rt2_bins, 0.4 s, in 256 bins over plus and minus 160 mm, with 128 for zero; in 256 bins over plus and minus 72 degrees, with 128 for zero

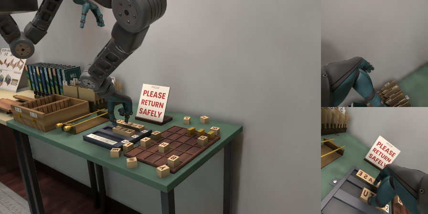R 259 -235 862, -2 -1 -100, 100 -6 -2, 23, tips 14 20 124, 15 74 125, 7 43 73, -10 41 65. L 457 116 1211, 0 0 -100, -100 0 0, 96, tips 15 12 123, 21 -106 124, 4 -106 125, -13 -107 122. Camera -414 -1000 1235, 73 61 -31, 63 -78 -6

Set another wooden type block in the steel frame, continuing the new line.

0 166 73 129 129 127 93 193 128 128 128 128 128 128 128 128 128 128 128 128 128 128 128 128 128 128 0 128 128 128 128 128 128 128 128 128 128 128 128
